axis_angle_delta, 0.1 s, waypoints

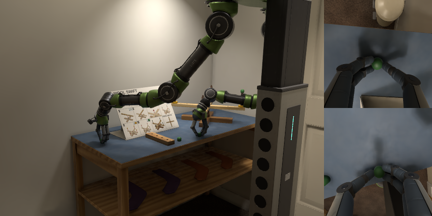R 361 29 824, 0 0 -100, -26 -97 0, 15, tips 0 -16 145, 12 17 146, -12 16 146. L 630 522 824, 0 0 -100, 100 -1 0, 16, tips 0 17 145, 12 -17 146, -12 -15 147. Base. Camera -791 1313 1351, 74 -64 -21, -65 -76 0

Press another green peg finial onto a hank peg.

right position: -2.1 -4.9 7.8; rotation: 0.43 -0.64 -0.63 6.4; gripper: 0.1; thumb: 0.0 0.9 -0.3; index: 0.0 -0.9 -0.3; middle: 0.0 -0.8 -0.3
left position: 2.9 -1.9 9.3; rotation: 0.28 -0.46 -0.84 8.5; gripper: 0.1; thumb: 0.0 -0.6 -0.2; index: 0.0 0.5 -0.2; middle: 0.0 0.7 -0.2
base: 0.0 0.0 0.0
